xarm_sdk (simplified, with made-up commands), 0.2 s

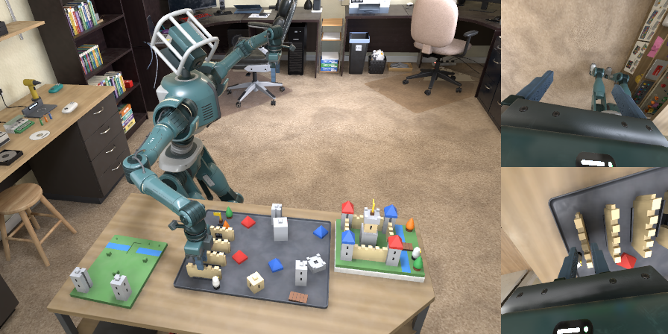R 303 -696 82, 0 0 -100, -3 100 0, 26. L 358 342 315, 0 0 -100, 0 -100 0, 110. Base. Camera 693 -1435 1006, -22 79 -57, 97 23 -5
right.set_servo_cartesian([302.8, -696.2, 82.2, 180.0, 0.2, -178.4])
right.set_gripper_position(202)
left.set_servo_cartesian([358.0, 341.9, 314.9, -179.7, -0.2, 0.3])
left.set_gripper_position(850)
base.move(0.0, 0.0, 0.0)

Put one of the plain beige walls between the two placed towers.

right.set_servo_cartesian([303.3, -694.9, 66.2, 180.0, 0.2, -177.9])
left.set_servo_cartesian([358.0, 341.7, 315.2, -179.7, -0.2, 0.3])
base.move(0.2, 0.0, 0.0)
